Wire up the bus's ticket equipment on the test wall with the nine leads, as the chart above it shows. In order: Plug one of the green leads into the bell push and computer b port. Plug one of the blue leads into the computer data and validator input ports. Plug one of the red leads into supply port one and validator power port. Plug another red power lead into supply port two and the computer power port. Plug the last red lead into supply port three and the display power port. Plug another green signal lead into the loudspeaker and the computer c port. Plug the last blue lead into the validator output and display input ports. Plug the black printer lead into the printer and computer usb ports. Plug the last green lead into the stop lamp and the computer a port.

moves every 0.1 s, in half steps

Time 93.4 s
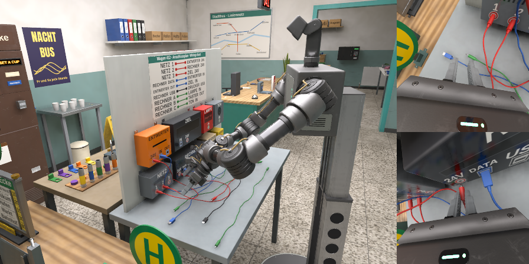C518 R478676591435576508546531583011e576621632 L480666527435575487519532593023e537599470

hold
hold
hold
hold
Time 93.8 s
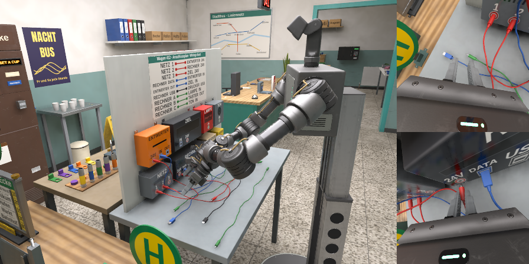C518 R478676592435576508546531583011e576621632 L480666527435575487519532593023e537599470

R496500502
R488498508
R482498511
R479498511
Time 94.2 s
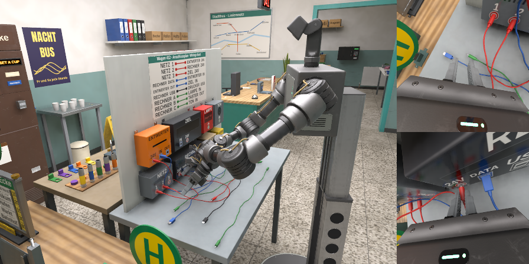C518 R476676593435576508546531583011e575620631 L480666527435575487519532593023e537599470

R479500511
R478500513
R478500513
R479500511
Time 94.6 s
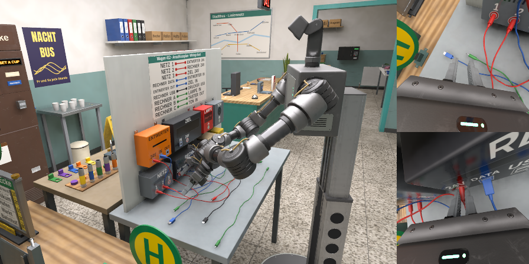C518 R475676594436577507546530584011e574619631 L481666527435575487519532593023e537599470

R478500513
hold
hold
hold
